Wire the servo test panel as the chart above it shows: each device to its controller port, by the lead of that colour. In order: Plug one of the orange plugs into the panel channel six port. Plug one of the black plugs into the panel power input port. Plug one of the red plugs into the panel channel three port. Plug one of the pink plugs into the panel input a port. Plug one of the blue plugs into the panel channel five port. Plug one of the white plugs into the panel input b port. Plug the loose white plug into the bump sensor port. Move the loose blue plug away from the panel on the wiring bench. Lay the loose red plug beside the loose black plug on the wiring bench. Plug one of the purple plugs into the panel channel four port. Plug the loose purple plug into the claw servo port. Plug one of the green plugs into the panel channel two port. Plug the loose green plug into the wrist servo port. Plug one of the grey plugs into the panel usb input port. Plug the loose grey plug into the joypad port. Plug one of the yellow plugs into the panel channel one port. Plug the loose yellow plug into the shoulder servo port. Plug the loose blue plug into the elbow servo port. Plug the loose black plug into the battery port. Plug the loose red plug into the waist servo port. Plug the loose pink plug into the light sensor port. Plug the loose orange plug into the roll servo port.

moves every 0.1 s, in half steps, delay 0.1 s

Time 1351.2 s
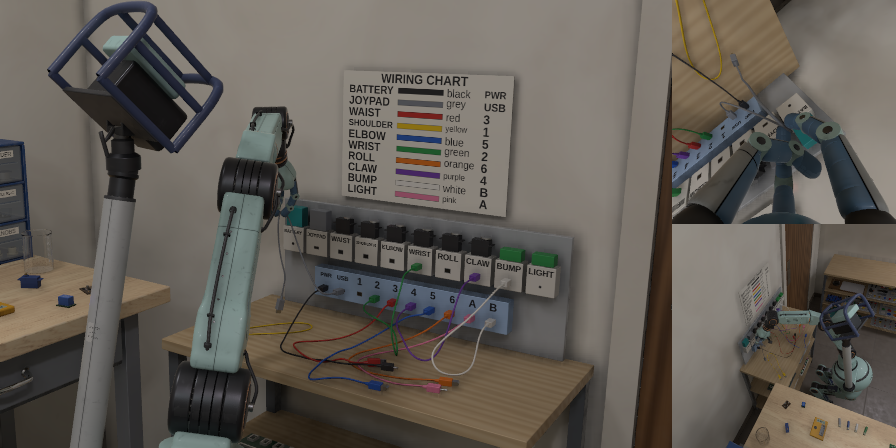C513 R468604715504588548509452587016t500528600i508504647m491504647e463570602

R510506513
R510506513t500500501
R506508508t500500502
R503512503t500500502
R501516498
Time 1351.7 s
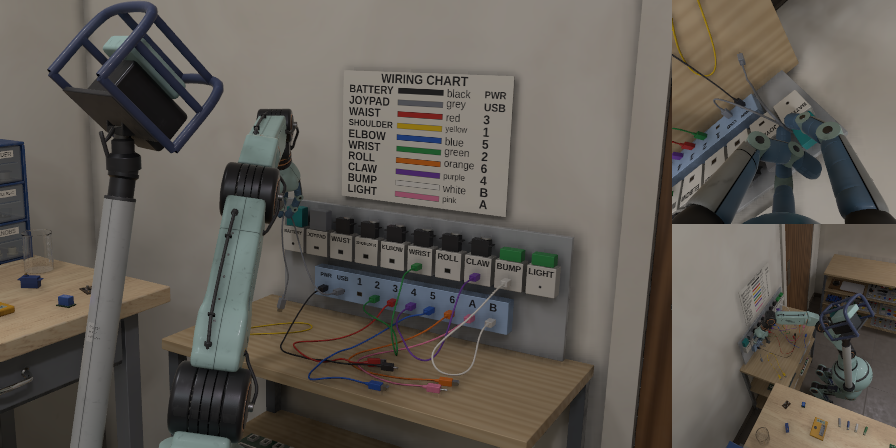C513 R470606718504588548509452587016t500528601i508504647m491504647e463572604

R500516494
R494512482500496500500t500500498
R489508470500492500500
R484506460498490499500
R482506453500488500500
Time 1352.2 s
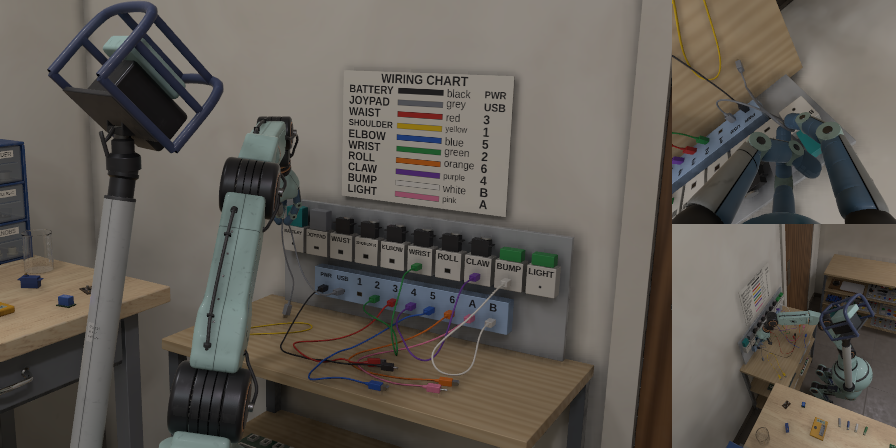C513 R469609713503588548505452588016t500528600i508504647m491504647e464567597

R481504449500486500500
R481504449500486500500t500500501
R481510449500484500500t500500502
R482516445499482502500
R484518442499480502500
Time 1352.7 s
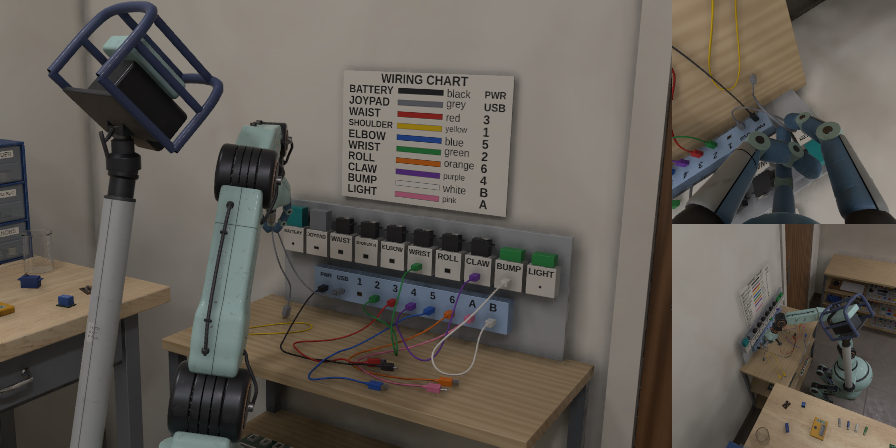C513 R463611699497587549493451587016t500528601i508504647m491504647e464560581

R484522442497476500500
R485526444497476500500t500500498
R486532446500476500500
R490536447500476500500
R493542449499476502500
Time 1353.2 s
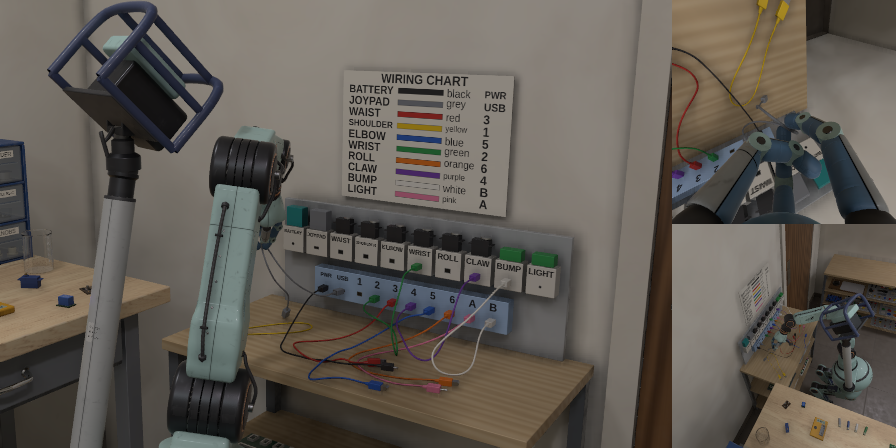C513 R459619684486587547474452583016t500528600i508504647m491504647e464556567

R493546457499476502500
R493548462498480499500t500500501
R493554468498484499500t500500502
R494558474499486502500
R496560478499488502500
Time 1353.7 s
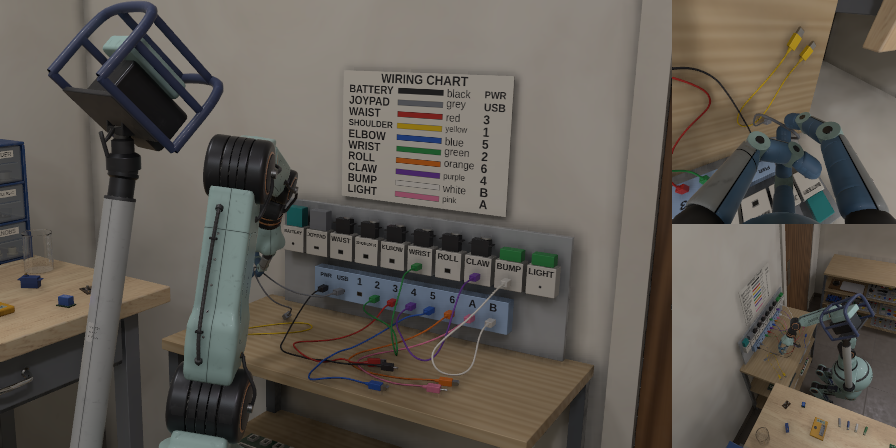C513 R457633673478588543459452577016t500528601i508504647m491504647e464555563

R496560483500490500500
R495558490500494500500t500500498
R497556497498496499500
R498554499498496499500
R498554499500496500500
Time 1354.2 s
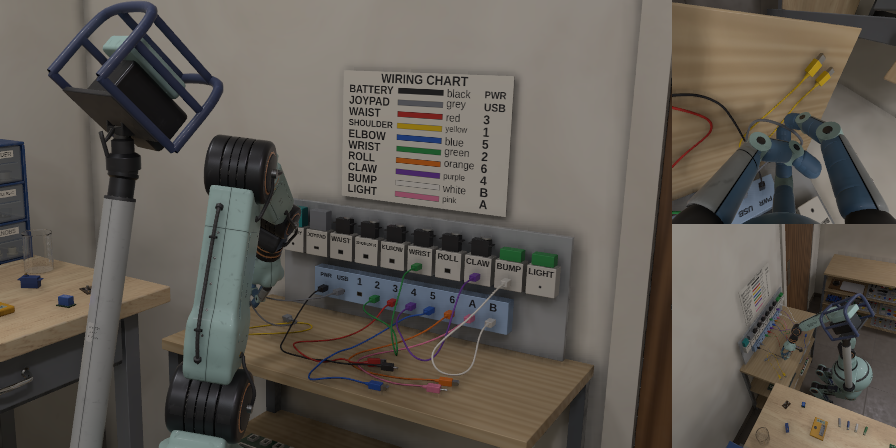C513 R456647670475588541453452574016t500528601i508504647m491504647e464556566

R497554500500496500500
R496550502500496500500t500500501
R499540502t500500502
R500528500t500500502
R498514499
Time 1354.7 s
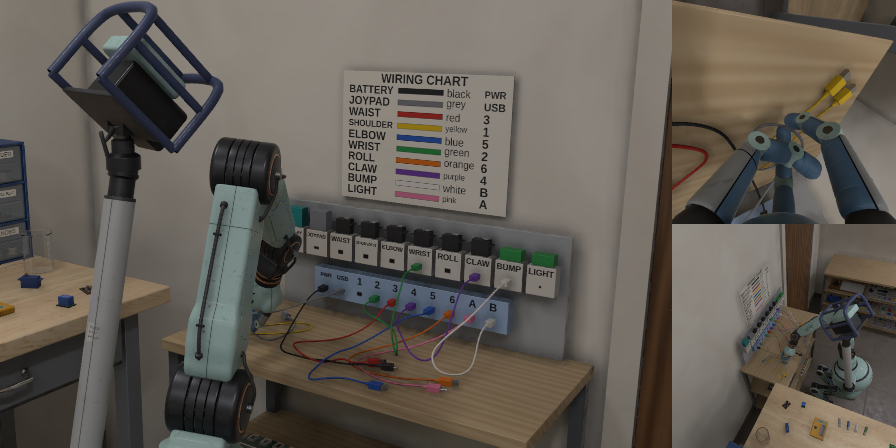C513 R455662670473588539451452573016t500529601i509504647m491504647e465558574

hold
R500500500t500500498
hold
Ri508505499m492505499
hold
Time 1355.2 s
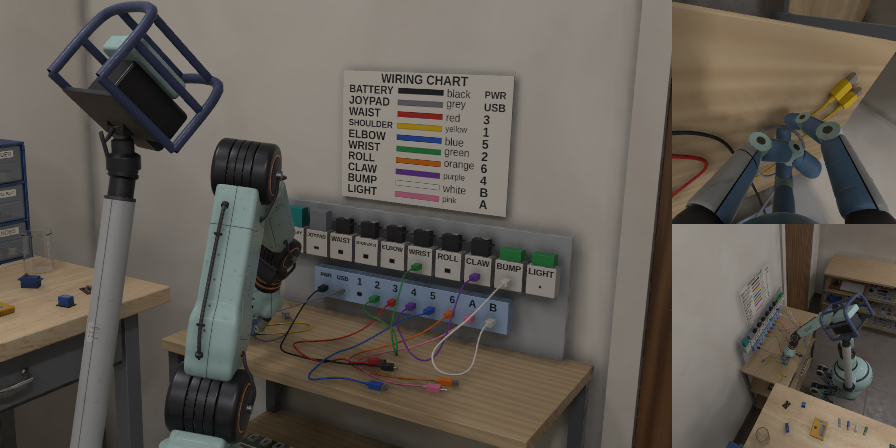C513 R455663670473588540451452573016t500528600i509504647m491504647e465558575

Ri508505499m492505499
Rt500500501i510506500m490506500
Rt500500502
hold
hold
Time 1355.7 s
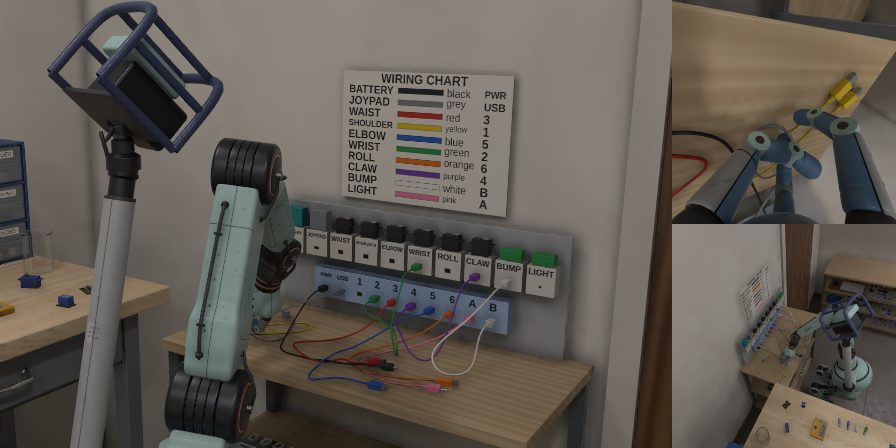C513 R455663670473588540451452573035t500529601i521512646m479512646e465558575

hold
hold
hold
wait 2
R501492498500498500500
R503484497
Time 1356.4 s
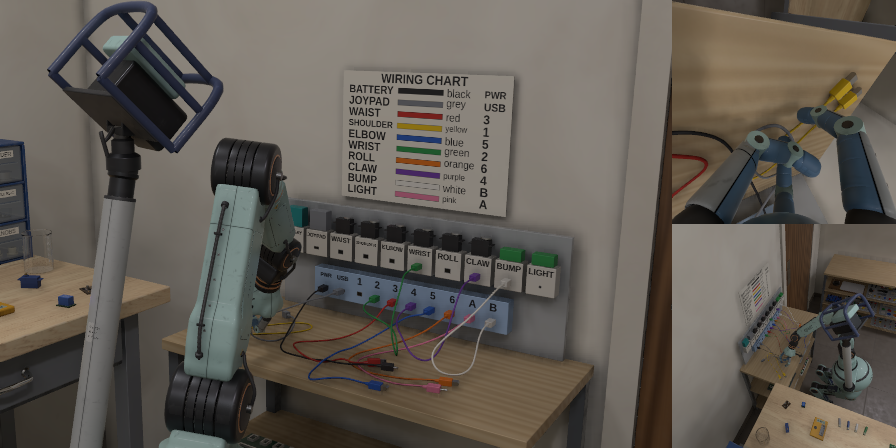C513 R455662670473588539450452573037t500528602i523513646m478513646e465558574

R505470497
R507460495
R508454494
R510452495
R510452501
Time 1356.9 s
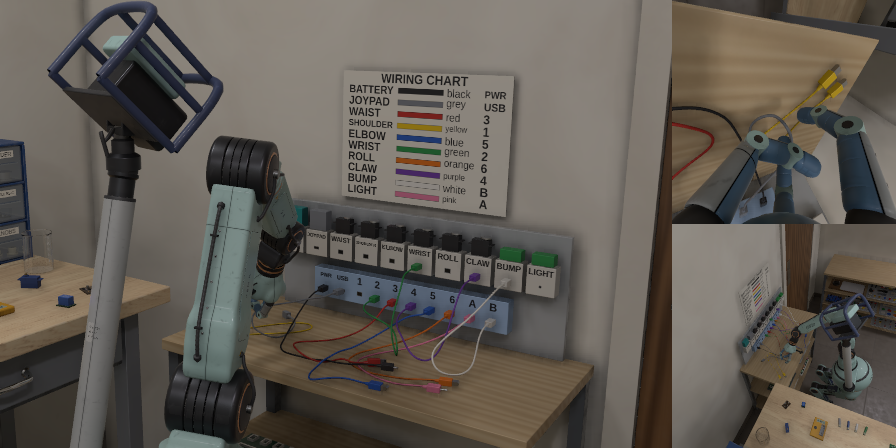C513 R457651668473588540450452572038t500529602i523513646m478513646e464556568

R510458506
R515470529502496501500
R519482551503494503500
R523492568503494503500
R526496578503494503500
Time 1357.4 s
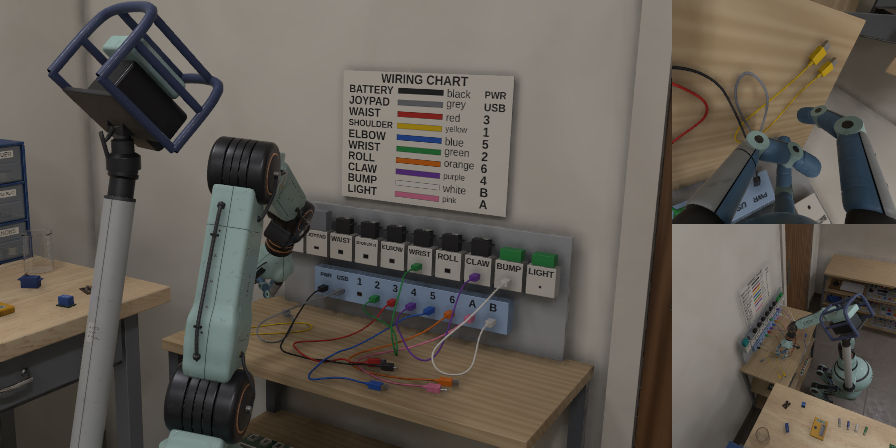C513 R462644678471587540448451570038t500529602i523513646m478513646e465558574

R526500583503494503500
R527502582504494501500
R527506576504494501500
R525510566504496501500
R522520551
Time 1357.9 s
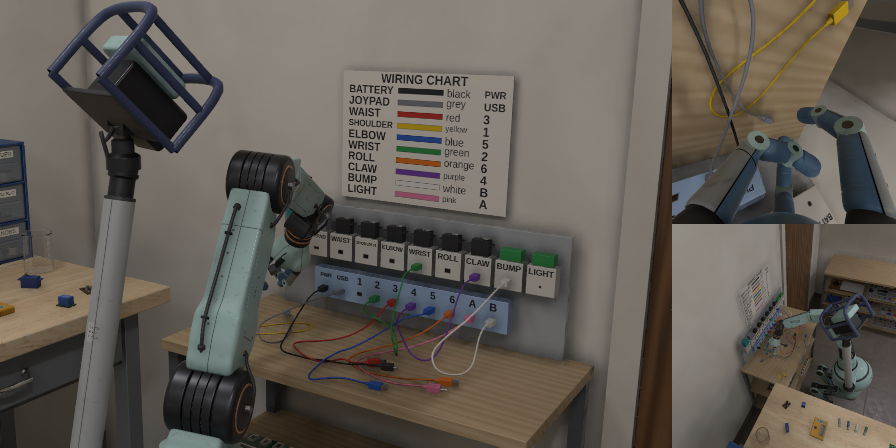C513 R468645699467586539445448566038t500529602i523513646m478513646e470566593

R520528541502498501500
R519532533
R519532527
R513524519
R507514514
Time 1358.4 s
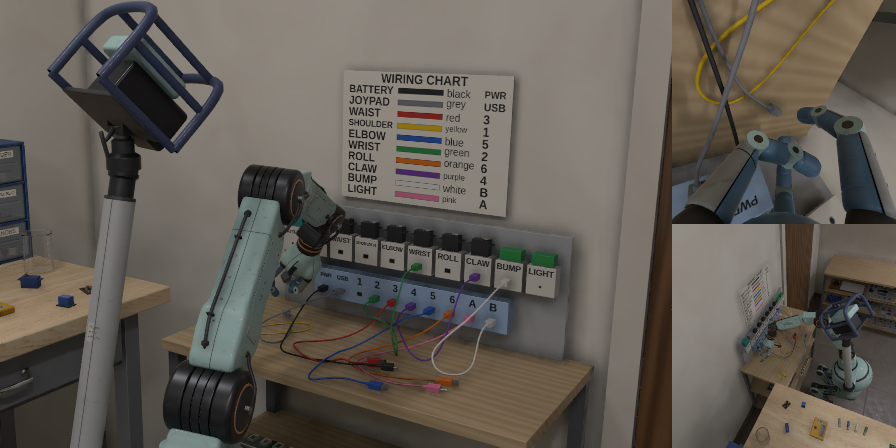C513 R473652708466585539445448565038t500528602i523513646m478513646e473573603

R503508505
hold
R500500500
hold
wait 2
R498502499500512500500
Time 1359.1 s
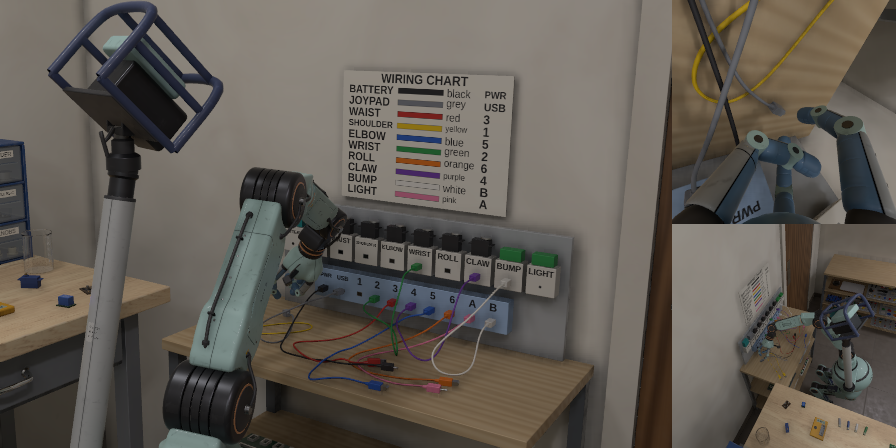C513 R473653709466585540445448565038t500528602i523513646m478513646e474574604

R497504497501526498500
R493504496501538498500
R493506496500544500500
R493508496500546500500
R494506498498546499500
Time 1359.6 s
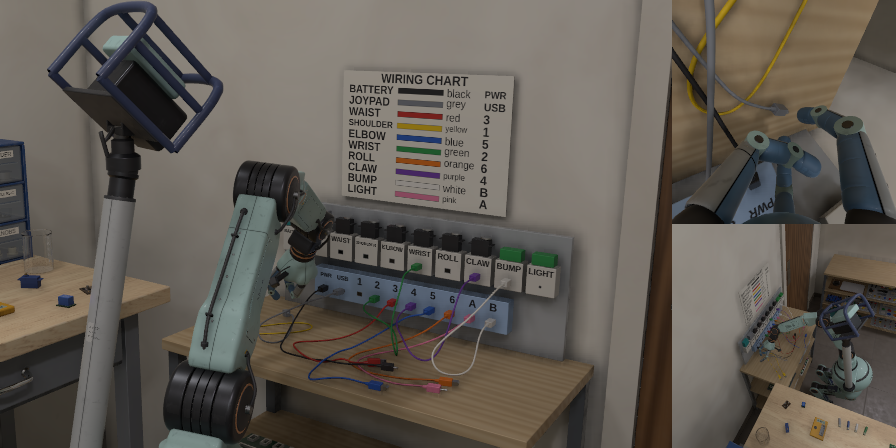C513 R473655708480585548467447579038t500529602i523513646m478513646e470569598

R491506498498546499500
R491508498500546500500
R493508499500546500500
R493508499500548500500
R492508501500548500500
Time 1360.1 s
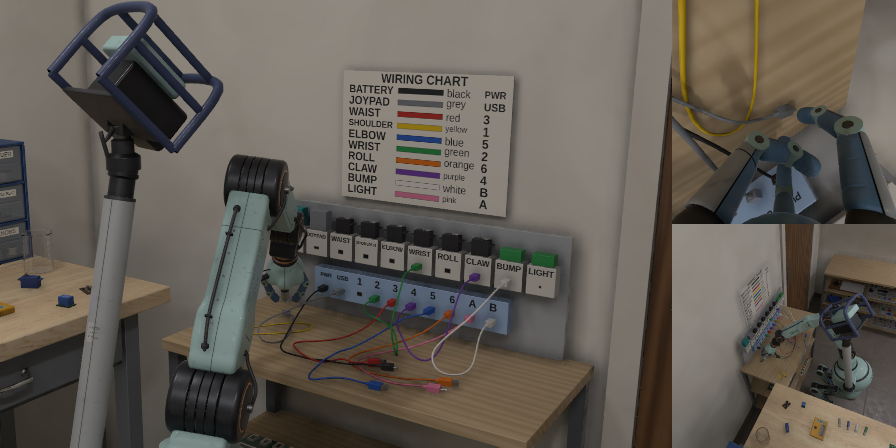C513 R471657708502585552503448585038t500529602i523513646m478513646e466567597

R493508502500546500500
R496510502500540500500
R497516503501530498500
R499524502500518500500
R503530500
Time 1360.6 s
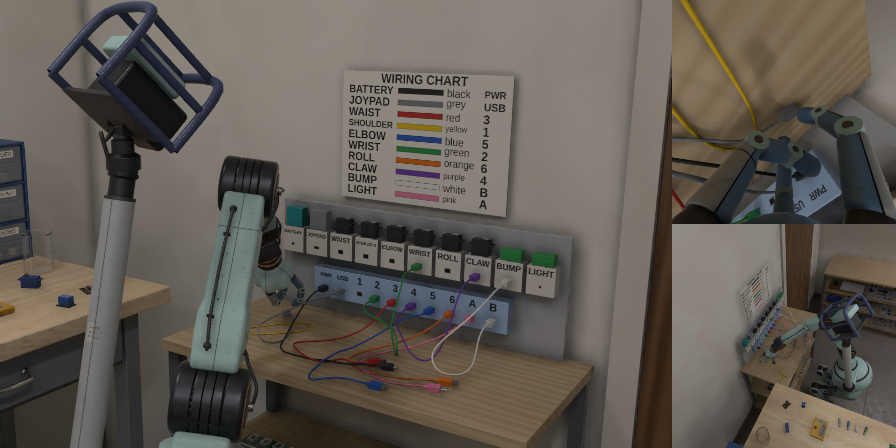C513 R470660708520585549532447579038t500528602i523513646m478513646e463569601

R507528501
R510520504
R513510506
R516502506
R515498505
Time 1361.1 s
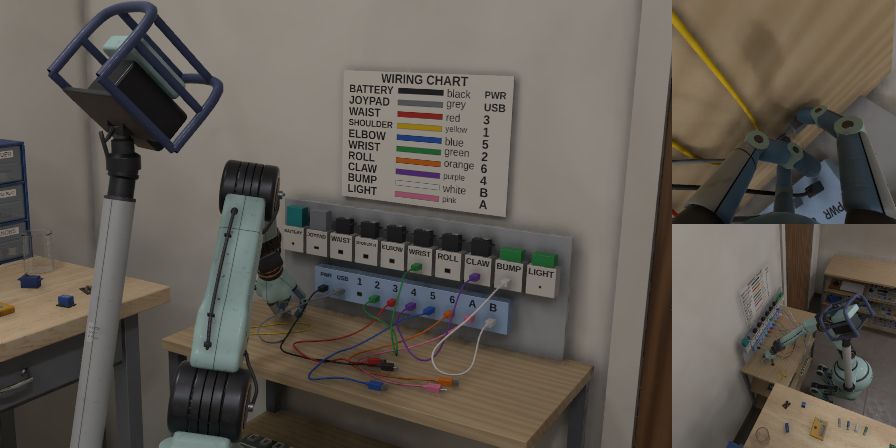C513 R473665709520585548534448578038t500529602i523513646m478513646e464571603

R513494506
R509486505
R505478504500498500500
R500472500501486498500
R497470500500474500500
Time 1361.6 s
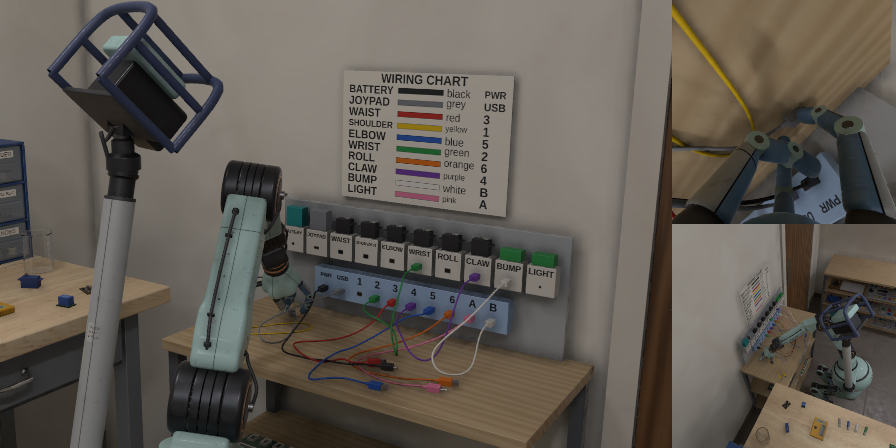C513 R475662710519585549532448579038t500529602i523513646m478513646e464570601

R496468499500464500500
R494472500500458500500
R496476502500462500500
R497480503500470500500
R499490502500482500500
